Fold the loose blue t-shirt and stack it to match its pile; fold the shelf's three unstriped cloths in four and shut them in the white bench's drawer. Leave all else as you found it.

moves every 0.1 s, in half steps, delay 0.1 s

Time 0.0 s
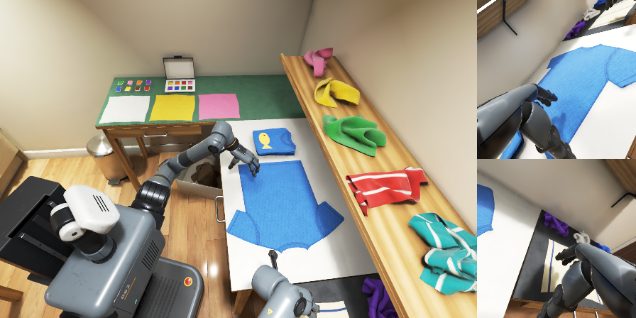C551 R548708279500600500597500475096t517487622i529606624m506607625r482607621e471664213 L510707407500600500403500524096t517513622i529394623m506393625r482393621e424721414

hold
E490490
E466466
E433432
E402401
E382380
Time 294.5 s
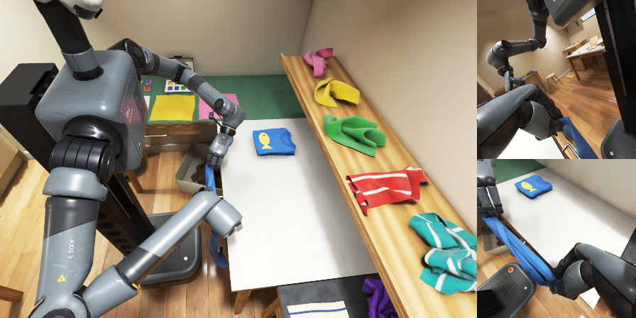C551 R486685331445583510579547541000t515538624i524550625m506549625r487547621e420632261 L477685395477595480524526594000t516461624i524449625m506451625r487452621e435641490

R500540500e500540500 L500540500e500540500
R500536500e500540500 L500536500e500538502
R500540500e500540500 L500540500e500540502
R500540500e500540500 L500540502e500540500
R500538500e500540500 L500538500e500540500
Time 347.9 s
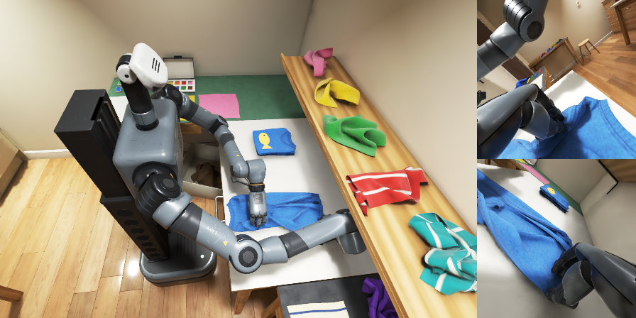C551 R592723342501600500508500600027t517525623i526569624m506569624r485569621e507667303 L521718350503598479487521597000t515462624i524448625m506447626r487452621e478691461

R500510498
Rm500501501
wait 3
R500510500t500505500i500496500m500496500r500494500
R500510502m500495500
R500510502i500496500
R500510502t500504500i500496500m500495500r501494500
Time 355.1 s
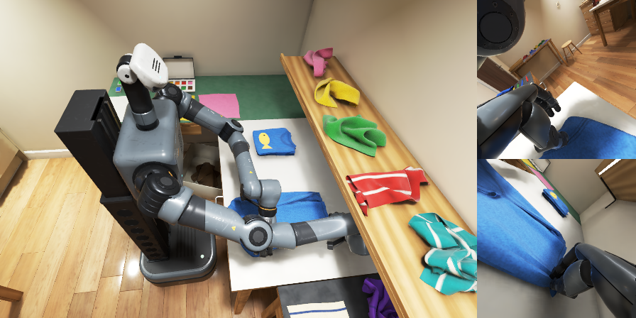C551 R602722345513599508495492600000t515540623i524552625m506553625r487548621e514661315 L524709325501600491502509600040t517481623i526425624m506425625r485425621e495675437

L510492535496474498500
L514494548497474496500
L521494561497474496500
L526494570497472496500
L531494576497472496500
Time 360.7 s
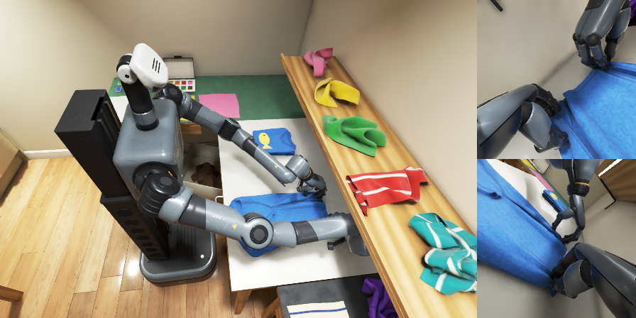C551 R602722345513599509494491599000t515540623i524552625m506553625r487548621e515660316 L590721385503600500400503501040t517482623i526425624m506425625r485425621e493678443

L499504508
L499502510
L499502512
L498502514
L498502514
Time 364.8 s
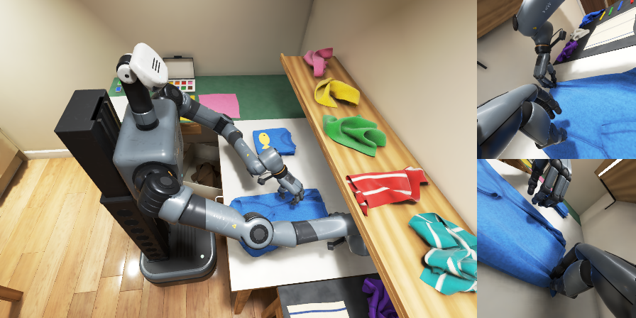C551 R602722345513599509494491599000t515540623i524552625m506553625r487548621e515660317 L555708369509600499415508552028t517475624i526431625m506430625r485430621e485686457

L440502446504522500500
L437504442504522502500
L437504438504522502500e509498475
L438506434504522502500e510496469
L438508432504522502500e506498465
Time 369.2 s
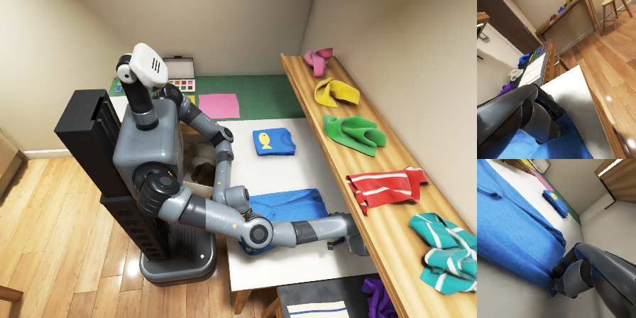C551 R602722345513599509494491599000t515540623i524552625m506553625r487548621e515660317 L515722329506600502454501589011t517467624i525439625m506439624r486441621e485688438

Lt500494499i499507499m500505500r500505500
L497508506t500495500m500505500r500505500
L497508508t500496500i500504500m500504500r500505500
L497508508t500495500i500505500m500505500r500505500
Lt500493499m500505500r500506500
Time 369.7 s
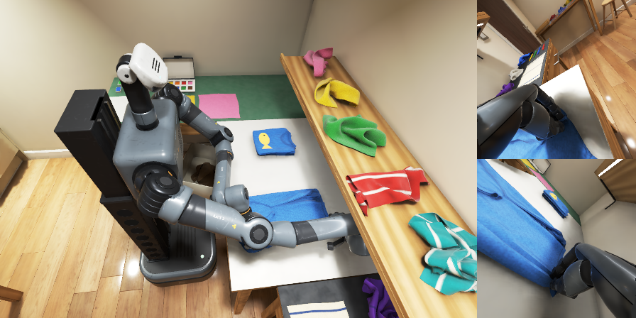C551 R602722345513599509494491599000t515540623i524552625m506553625r487548621e515660317 L514722330506600502454501589001t517463624i524444625m506445625r487448621e485689439

L499508506i500501499m500505500
Lt501495498i500503499m500501499
Lt502481493i499512496m500505497
Lt504468485i498520492m500509495
Lt506459478i498525488m500513494
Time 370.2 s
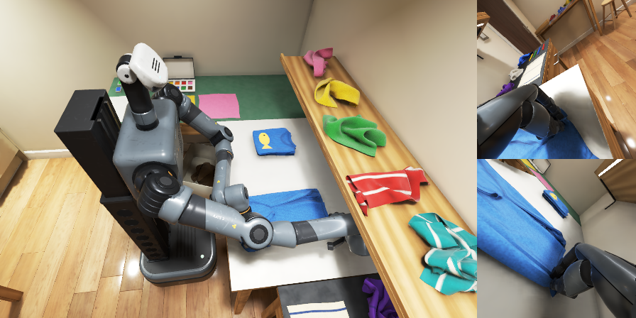C551 R602722345513599509494491599000t515540623i524552625m506553625r487548621e515660317 L514722331506600502454501589000t516461624i524446625m506446625r487452621e485689439

hold
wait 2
L500498504496502500500
L499494508494504499500
L499488512492506499500
L499482512488508499500
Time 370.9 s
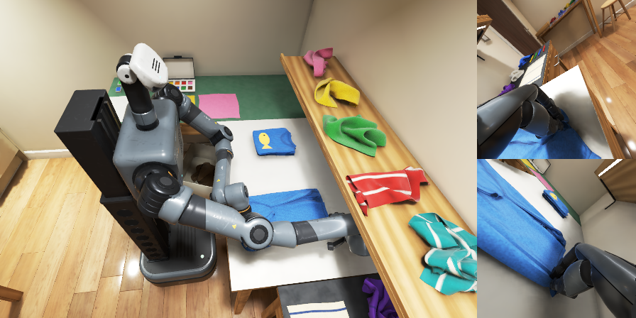C551 R602722345513599509494491599000t515540623i524552625m506553625r487548621e515660317 L514721332507600499456504590000t515460624i524447625m506446625r487452621e484689442

L498478514486506498500
L498478516486506498500
L498476518486508496500
L498476518486510498500
L499478520486510498500
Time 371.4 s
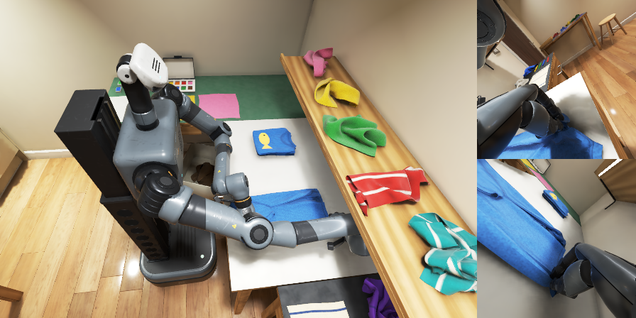C551 R602722345513599509494491599000t515540623i524552625m506553625r487548621e515660317 L513715335509599486463517591000t515460624i524448625m506446625r487452621e482690452

L499480522488508499500
L499480520488508499500
L499482520488508499500
L500486518490506499500
L500488514492504499500
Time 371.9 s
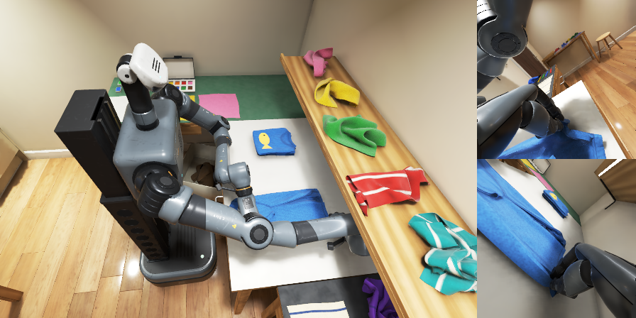C551 R602722345513599509494491599000t515540623i524552625m506553625r487548621e515660317 L513710341509596474470528591000t515460624i524448625m506446625r487453621e480690461

L501492508
hold
hold
hold
hold
L499500508498502500500
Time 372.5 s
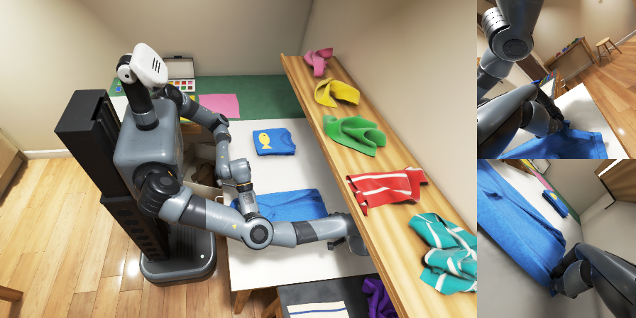C551 R602722345513599509494491599000t515540623i524552625m506553625r487548621e515660317 L514708342509595471471530591000t515460624i524448625m506446625r487453621e479689463

L498500516498504500500
L499500522498504500500
L499498524498504500500
L497498526498504500500
L497498528496504500500
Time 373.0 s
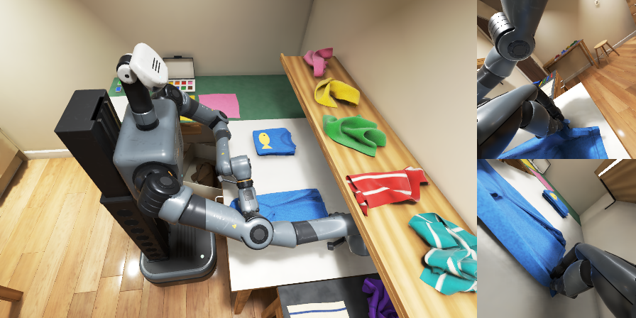C551 R602722345513599509494491599000t515540623i524552625m506553625r487548621e515660317 L513708347509595469475532591000t515460624i524448625m506446625r487453621e478688469

L497500528496506500500
L497502528498506502500
L497504526498504500500
L497508524500504500500
L497512524
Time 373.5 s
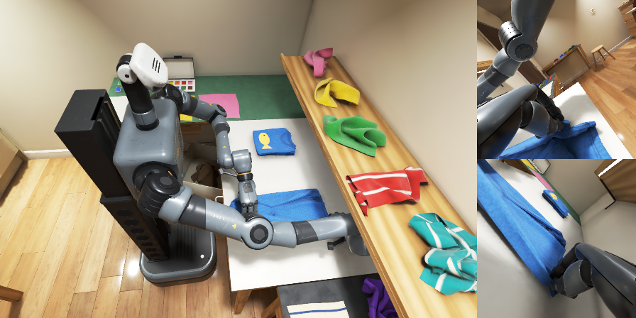C551 R602722345513599509494491599000t515540623i524552625m506553625r487548621e515660317 L512709354508594466479535591000t515459624i524448625m506446625r487453621e475685477

L497516522500502500500
L498520520500502500500m500513493
L498520518
L498518514500502502500
L497514512
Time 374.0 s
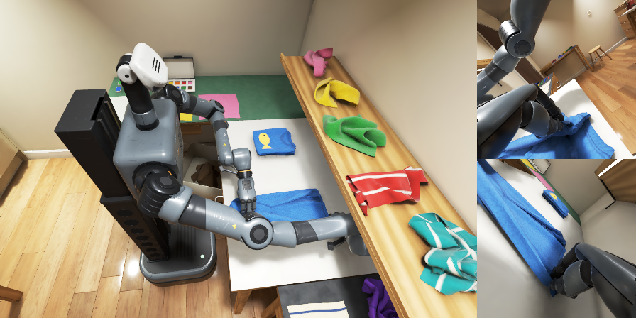C551 R602722345513599509494491599000t515541623i524552625m506553625r487548621e515660317 L512713360507594466481534592000t515459624i524448625m506446625r487452621e472684482

L499508506
hold
L498500500
hold
hold
hold
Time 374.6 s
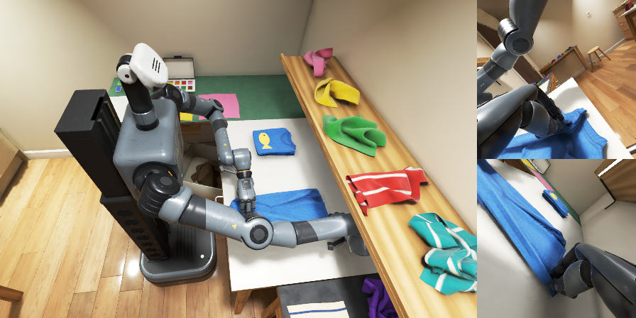C551 R602722345513599509494491599000t515541623i524552625m506553625r487548621e515660317 L511715361506594466481534592000t515459624i524448625m506446625r487452621e471684482

L500502502504500500500
L500504504510500501500
L500506504512500501500
L500506504514500502500
L500506504514500502500
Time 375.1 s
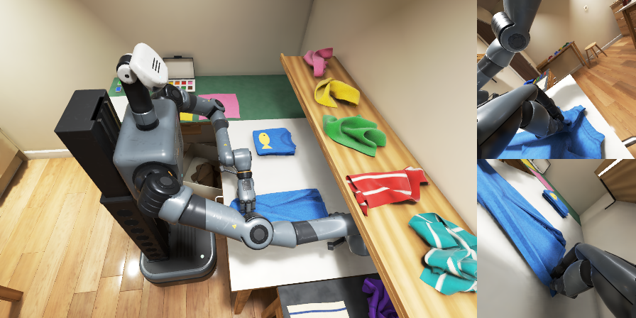C551 R602722345513599509494491599000t515541623i524552625m506553625r487548621e515660317 L511716362505597475481526595000t515459624i524448625m506445625r487452621e474682481

L500504504512500501500
L498502502
L498500500
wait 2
Lt507465482i498519491m500511494r500499500
Lt504483492i500507496m500503497r499492500
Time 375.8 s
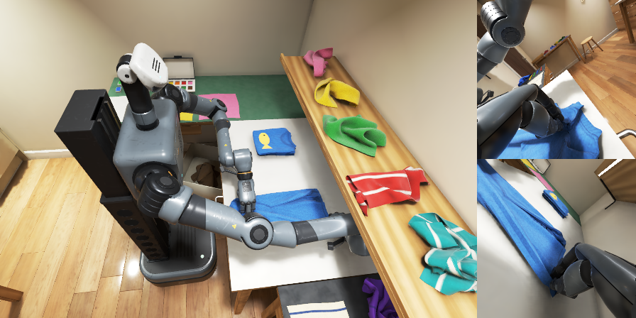C551 R602722345513599509494491599000t515541623i524552625m506553625r487548621e515660317 L511717363505598480481521596000t515459624i524448625m506445625r487452621e476681480

Lt503504499i501491500m500493499r499485500
Lt502512500i501486501m500490499r499488500
Lt503514500i501487500m500491499r499490499
Li501493500r499494500
Lt500504500i500499499m500499500
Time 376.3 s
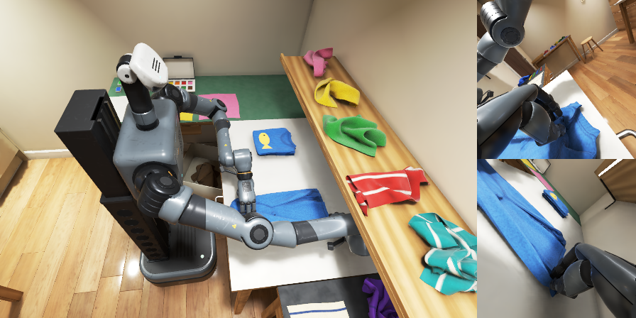C551 R602722345513599509494491599000t515541623i524552625m506553625r487548621e515660317 L511717362504598480481521596020t517471623i525434625m506434624r486436621e476681480

Lr500498500
L500498500i500501500
hold
L500496500
hold
L500498500
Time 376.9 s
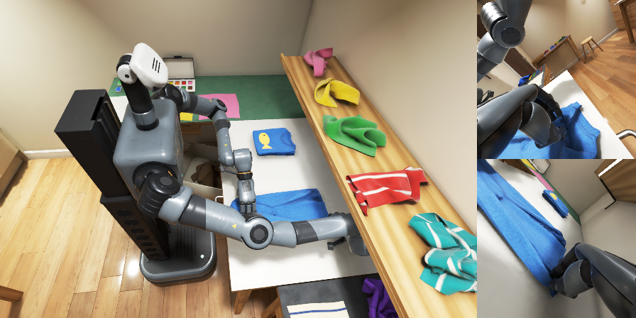C551 R602722345513599509494491599000t515541623i524552625m506553625r487548621e515660317 L511716362505598480481521596020t517472623i525435625m506435624r486434621e476681480

L500498500
hold
hold
hold
L502488500504502500500t500504500i500495500m500495500r500496500
L504478499506502501500
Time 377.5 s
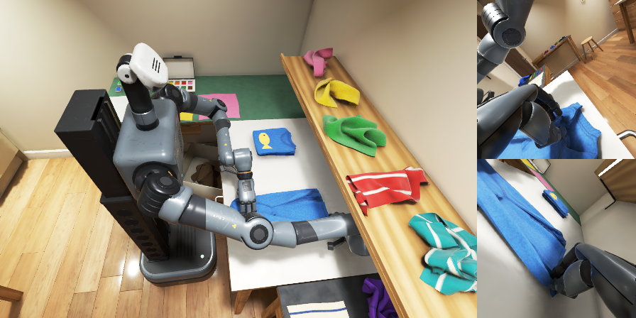C551 R602722345513599509494491599000t515541623i524552625m506553625r487548621e515660317 L511716363504598480481520596020t517472623i525435625m506435624r486434621e477680480

L506472497508502501500
L507470495510502503500i500499500
L509474493512502503500
L511480491512504501500
L513488490512504501500
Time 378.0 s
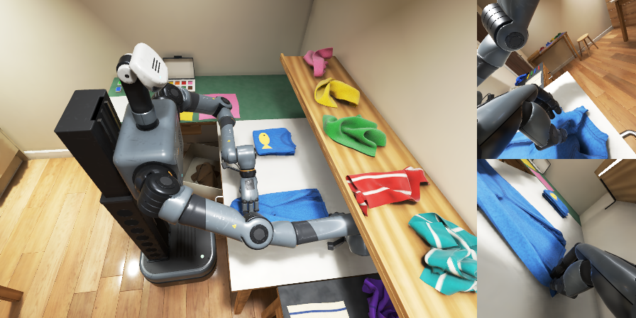C551 R602722345513599509494491599000t515541623i524552625m506553625r487548621e515660317 L513709362502599489483511598029t517476623i526431625m506430624r485431621e485674476

L516496488514504502500
L514500484514504502500
L517502480514504502500
L517504476514504502500
L517504476514504502500
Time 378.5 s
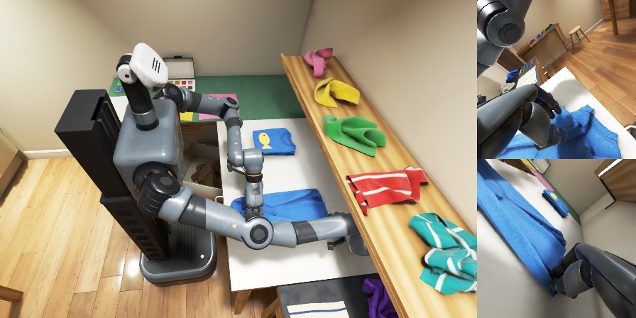C551 R602722345513599509494492599000t515541623i524552625m506553625r487548621e515660317 L517708357500600502487498599029t517476623i526431625m506430624r485431621e493669466

L517506476512504500500
L517508476510504499500
L515510478510502501500
L512510481508502501500
hold
